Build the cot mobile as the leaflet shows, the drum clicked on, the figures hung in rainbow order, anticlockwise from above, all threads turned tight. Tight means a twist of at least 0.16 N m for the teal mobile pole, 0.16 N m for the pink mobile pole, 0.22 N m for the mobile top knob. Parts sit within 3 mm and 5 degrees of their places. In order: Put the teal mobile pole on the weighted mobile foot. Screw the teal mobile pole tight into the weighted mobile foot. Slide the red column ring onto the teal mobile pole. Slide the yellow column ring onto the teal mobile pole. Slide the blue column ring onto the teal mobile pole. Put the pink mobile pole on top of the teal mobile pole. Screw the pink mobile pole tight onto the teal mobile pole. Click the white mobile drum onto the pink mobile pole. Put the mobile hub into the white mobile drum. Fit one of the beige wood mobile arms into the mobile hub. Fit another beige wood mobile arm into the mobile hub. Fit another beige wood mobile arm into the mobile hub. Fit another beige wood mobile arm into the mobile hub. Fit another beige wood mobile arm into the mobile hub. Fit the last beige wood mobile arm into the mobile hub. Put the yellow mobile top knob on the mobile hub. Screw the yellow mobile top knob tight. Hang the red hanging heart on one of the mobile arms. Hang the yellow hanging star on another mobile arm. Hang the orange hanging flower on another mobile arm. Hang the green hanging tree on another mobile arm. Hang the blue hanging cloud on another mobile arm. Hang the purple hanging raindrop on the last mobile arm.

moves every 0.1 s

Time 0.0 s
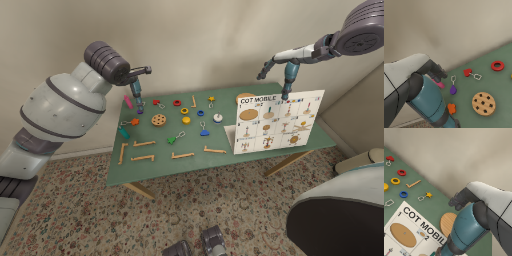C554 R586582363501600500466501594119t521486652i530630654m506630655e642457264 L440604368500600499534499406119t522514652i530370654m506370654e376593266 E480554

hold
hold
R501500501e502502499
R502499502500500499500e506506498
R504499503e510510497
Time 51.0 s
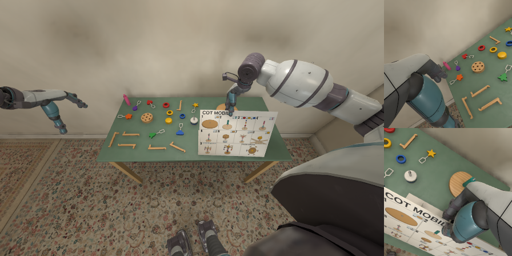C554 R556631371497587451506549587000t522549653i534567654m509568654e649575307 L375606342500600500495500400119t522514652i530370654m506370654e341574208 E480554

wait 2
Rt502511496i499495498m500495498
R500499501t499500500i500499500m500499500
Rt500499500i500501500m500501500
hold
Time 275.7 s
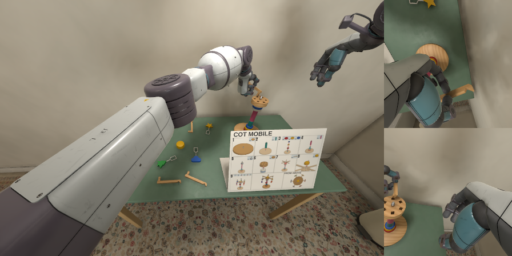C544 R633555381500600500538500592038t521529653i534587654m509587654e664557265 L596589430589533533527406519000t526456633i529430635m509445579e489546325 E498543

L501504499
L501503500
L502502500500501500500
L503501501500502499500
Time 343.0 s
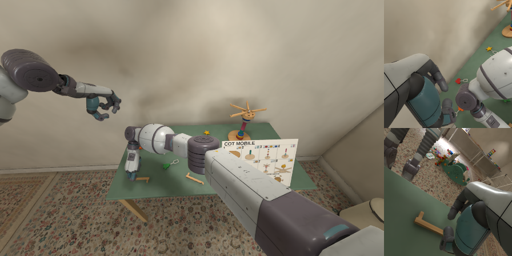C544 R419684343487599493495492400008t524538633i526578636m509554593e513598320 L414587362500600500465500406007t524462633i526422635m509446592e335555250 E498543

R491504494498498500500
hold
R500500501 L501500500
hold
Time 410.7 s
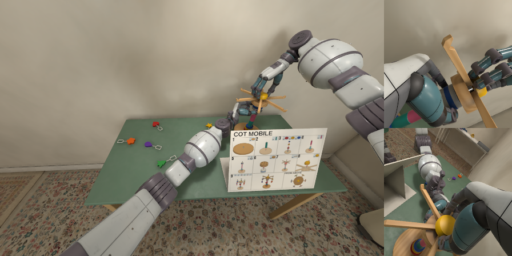C544 R600588410500600500402500478045t521525653i534591655m509590654e626552313 L597609409599486505505500400030t521476653i521407655m509444578e470624295 E498543

R500500500500524500500t501506500i499497500m500498500
R501500500500544500500t501504500i499498500m500499500
R502500499500553501500t500503500i500499500e550513452
R501500499501553501500
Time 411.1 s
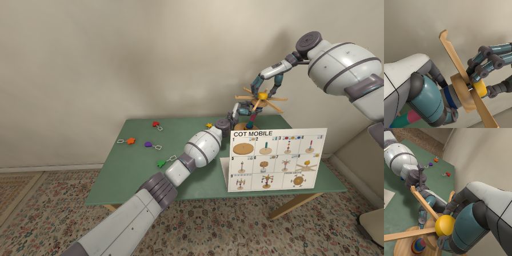C544 R600588410501600499404502527046t522524653i534591655m509591654e639556301 L597609409599486505505500400030t521476653i521407655m509444578e470624295 E498543

R500500500501550501500t500502500m500499500
R500500500501546501500
R500500500501544501500i499499500e523494472
R500500500501543500500t500502500m500500499
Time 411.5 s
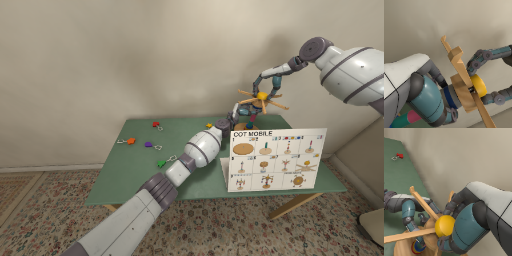C544 R600588410501600499441501581047t522523654i534591655m509591654e651556287 L597609409599486505505500400030t521476653i521407655m509444578e471624295 E498543

R500500500501542500500e510499486
R500500500501542500500
R500501500501543500500
R500501500500545500500m500500501
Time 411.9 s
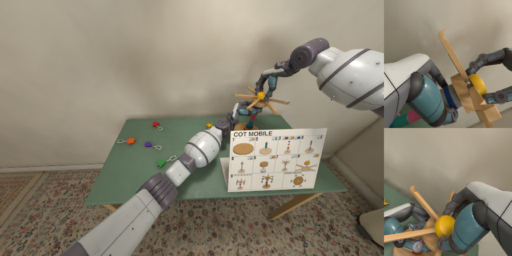C544 R600588410500600499496501600048t521523654i534591655m509591654e653556285 L597609409599486505505500400030t521476653i521407655m509444578e471624295 E498543

R500501500500548500500
R500501501500553499500e478501528
R500501501499557499500t500501500
R499501501499559499500i499500500
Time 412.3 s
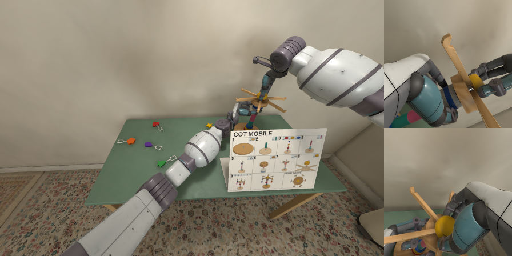C544 R600588410499600500563500578048t521522654i534591655m509591655e646557294 L597609409599486505505500400030t521476653i521407655m509444578e471624295 E498543

R499501500499546499500t501500500i500501500m500501500e466502535
R499501500499505498500t501500500
R501501499499465498500t501499500i500502500m500502500
R503500497499444499500i500502500e536495462
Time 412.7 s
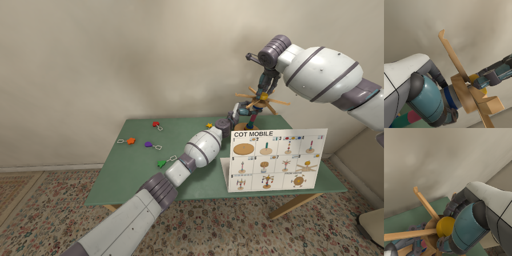C544 R600588410500600500574500567051t522521654i534592655m509592655e643557298 L597609409599486505505500400030t521476653i522407655m509444578e471624294 E498543

R502501498500442500500t499496500i500504500m500504500
R501501500500446500500t499494500i500507500m500507500e527491468
R499501500501450501500t499495499i500505500m500506500 Lt501493499i502512498
R500500500501453502500t499496499m500505500
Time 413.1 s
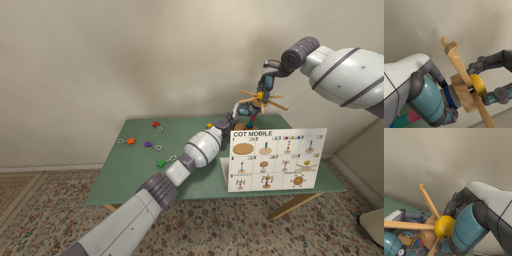C544 R600588410502600499509501600062t521516654i533598655m509598654e653554286 L597609409599486505505500400030t521476653i522407655m509444578e471624295 E498543

R501500500500455502500t500499499e505499493
R501500500500457501500t500501500
R499500500500457501500t500502500m500499500
R499500500500456502500
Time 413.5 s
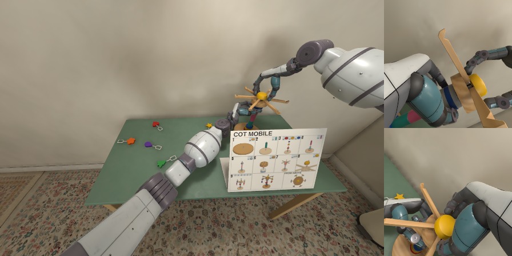C544 R600588410502600500450501587063t521516653i533599655m509600654e653555285 L597609409599486505505500400030t521476653i522407655m509444578e471624295 E498543

R500500500500456502500i500499500
R500500500500454501500t500504500i500495500m500496500
R499500500500451500500t500505500i500494500m500495500e467498539
R498500501499448500500t500505500i500494500m500495500
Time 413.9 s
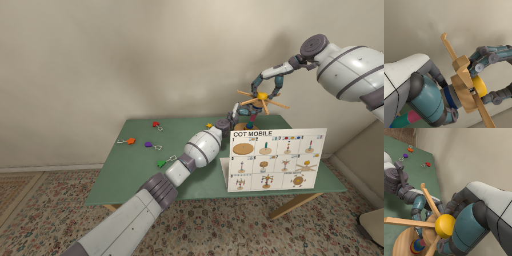C544 R600588410501600501412500548058t521518653i533596655m509597654e644557296 L597609409599486505505500400030t521476653i522407655m509444578e471624295 E498543

R498500501499445500500t500504500m501495500
R498500500499451500500t500504500i500499499
R498499499499470500500t500499500i500498499m501500500
Rt500503500i500497500m500500499
